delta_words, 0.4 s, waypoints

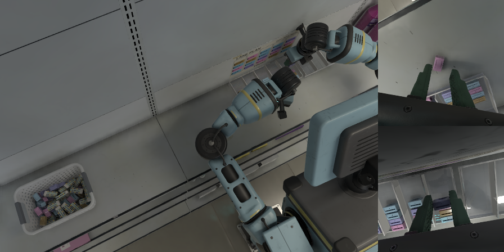R 415 1079 656, -8 99 15, 89 0 46, 28. L 311 1085 464, -1 100 1, -98 -1 18, 31. Base. Camera 2136, 1 94 34, 100 -1 0

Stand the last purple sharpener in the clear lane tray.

R right 1 down 23 near 3 close 5 L right 5 down 26 tipaway 0 B500500500
